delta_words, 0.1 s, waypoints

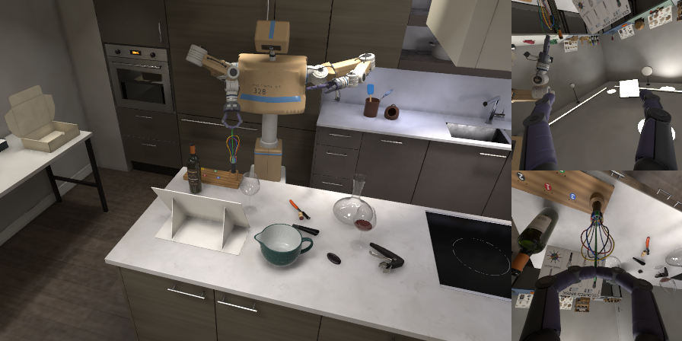R -112 853 1766, 4 86 -50, 100 -2 4, 0, tips 0 -8 130, 0 5 131. L 328 631 1779, -86 7 -51, 48 -20 -85, 126, tips 0 75 146, 0 -74 147. Base. Camera 1190, 1 53 85, 100 -2 0

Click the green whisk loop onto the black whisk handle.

R down 6 tipaway 0t500506496i500491494 L away 1 B500500500
